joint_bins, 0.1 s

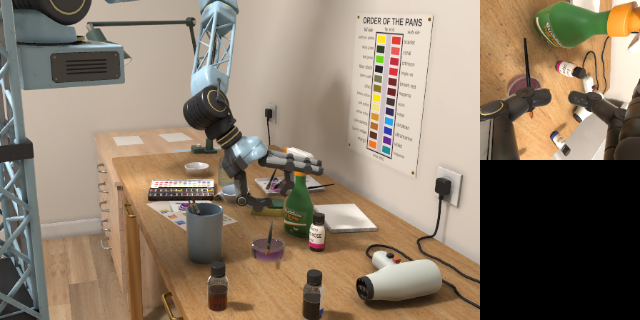R joints -19 77 -37 140 -6 -59 62, 495 -243 129, 49 -38 -78, 60 -51 62, 24, tips 0 -25 158, 30 123 159, 0 23 160, -30 124 157. Torso joints 697. Base. Camera -241 -1180 566, 53 80 -27, 83 -55 1

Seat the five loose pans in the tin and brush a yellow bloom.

131 121 123 129 120 131 127 41 128 128 128 128 128 128 128 128 128 128 128 128 128 128 128 128
